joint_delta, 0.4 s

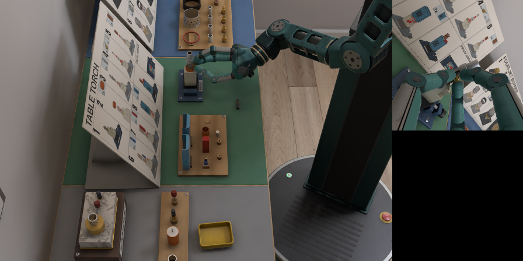R joints 107 3 71 71 -77 -35, 158 -454 112, 48 -88 -6, -75 -44 50, 10, tips 0 -13 151, 11 6 151, -12 7 151. Torso joints 822. Base. Camera 1082 65 1209, -52 -30 -80, -48 88 -1

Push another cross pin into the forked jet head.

R515488516496485499502t500499501i501501502m500500501 B500500500
